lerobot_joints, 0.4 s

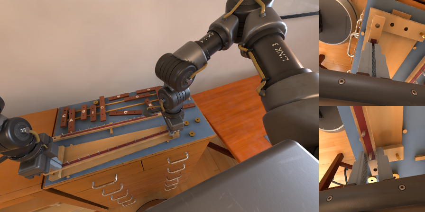R joints 106 25 -116 135 -67 -2 -71, 379 -183 1022, 0 -1 -100, 100 -5 0, 17. L joints 110 34 -118 134 -66 0 94, 395 233 1036, 0 -1 -100, 100 -3 0, 3. Torso joints 830. Base. Camera 120 -27 1523, 60 -25 -76, -39 -92 0
{"right_j1.pos": 106.0, "right_j2.pos": 25.1, "right_j3.pos": -115.6, "right_j4.pos": 134.7, "right_j5.pos": -66.9, "right_j6.pos": -2.3, "right_j7.pos": -71.4, "right_grip.pos": 15, "left_j1.pos": 109.8, "left_j2.pos": 33.7, "left_j3.pos": -118.2, "left_j4.pos": 133.8, "left_j5.pos": -66.4, "left_j6.pos": 0.4, "left_j7.pos": 94.2, "left_grip.pos": 2, "t1.pos": 830.4, "forward.pos": 0.0, "left.pos": 0.0, "turn_left.pos": 0.0}

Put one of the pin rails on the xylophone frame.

{"right_j1.pos": 105.6, "right_j2.pos": 24.4, "right_j3.pos": -115.8, "right_j4.pos": 134.8, "right_j5.pos": -66.7, "right_j6.pos": -2.9, "right_j7.pos": -70.6, "right_grip.pos": 0, "left_j1.pos": 109.4, "left_j2.pos": 33.8, "left_j3.pos": -118.6, "left_j4.pos": 134.0, "left_j5.pos": -66.5, "left_j6.pos": -0.1, "left_j7.pos": 94.1, "left_grip.pos": 0, "t1.pos": 829.7, "forward.pos": 0.0, "left.pos": 0.0, "turn_left.pos": 0.0}
